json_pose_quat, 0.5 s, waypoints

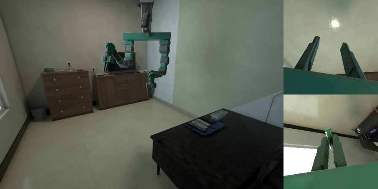R 610 -394 1121, 38 -16 -91, 41 91 0, 12. L 364 51 818, -8 -1 -100, 15 -99 0, 52. Base. Camera 1804 -25 1279, -95 -2 -31, -2 100 0
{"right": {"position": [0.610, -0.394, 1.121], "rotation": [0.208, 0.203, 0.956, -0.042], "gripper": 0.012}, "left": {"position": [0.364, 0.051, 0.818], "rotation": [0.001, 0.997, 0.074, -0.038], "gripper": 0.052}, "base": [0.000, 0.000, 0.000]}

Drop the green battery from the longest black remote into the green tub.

{"right": {"rotation": [0.207, 0.203, 0.956, -0.043], "gripper": 0.007}, "left": {"position": [0.363, 0.050, 0.818], "rotation": [0.002, 0.997, 0.074, -0.038]}, "base": [-0.088, -0.120, -0.122]}
